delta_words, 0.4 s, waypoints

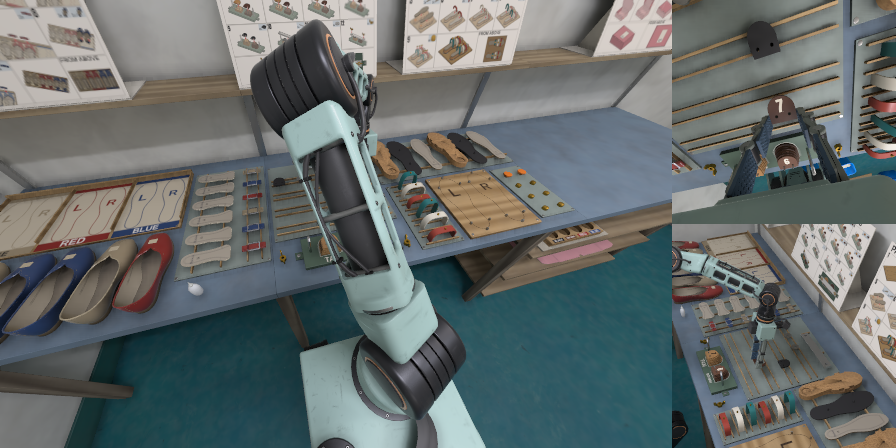R 64 481 536, 4 98 -20, 97 1 23, 44. Base. Camera 552, 0 77 64, 100 0 0

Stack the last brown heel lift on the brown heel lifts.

R right 7 up 12 near 112 tipaway 10 ccw 1 tipleft 1 close 11 B500500500
